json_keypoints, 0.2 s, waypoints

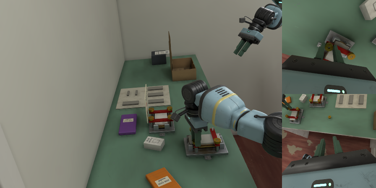R 444 -249 1068, 54 36 -76, 57 -82 0, 26. L 598 263 887, 0 0 -100, 47 -88 0, 26. Base. Camera 490 1109 1506, 31 -85 -43, -95 -29 -11
{"right": {"points": [379.4, -293.1, 1159.7, 430.8, -230.5, 1068.2, 456.8, -268.4, 1068.4]}, "left": {"points": [598.3, 262.6, 1006.7, 609.0, 242.4, 886.7, 587.6, 283.1, 886.7]}, "base": [0.0, 0.0, 0.000]}

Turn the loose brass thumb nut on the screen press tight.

{"right": {"points": [379.8, -293.0, 1159.6, 430.9, -229.9, 1068.1, 457.5, -268.6, 1068.3]}, "left": {"points": [598.7, 261.8, 1007.0, 589.9, 243.9, 886.9, 607.3, 280.4, 887.0]}, "base": [0.6, 0.3, 0.000]}
